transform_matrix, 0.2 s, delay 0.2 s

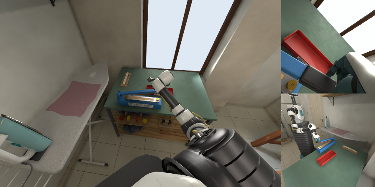R 466 -520 211, -10 -11 -99, 76 -65 0, 21, tips 14 20 124, 16 67 125, 6 45 62, -10 43 55, -22 42 51. Base. Head -33 46. Camera 59 -49 792, 58 -37 -72, -54 -84 0
matrix: 0.641 0.762 -0.096 0.466 0.753 -0.648 -0.115 -0.520 -0.150 0.001 -0.989 0.211; gripper: 0.021; thumb: 0.014 0.020 0.124; index: 0.016 0.067 0.125; middle: 0.006 0.045 0.062; ring: -0.010 0.043 0.055; little: -0.022 0.042 0.051
base: 0.000 0.000 0.000
head: -0.569 0.808

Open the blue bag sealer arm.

matrix: 0.638 0.763 0.104 0.492 0.753 -0.646 0.124 -0.491 0.162 -0.001 -0.987 0.311; gripper: 0.005; thumb: 0.019 0.044 0.118; index: 0.018 0.044 0.117; middle: 0.006 0.045 0.063; ring: -0.010 0.044 0.055; little: -0.021 0.041 0.051
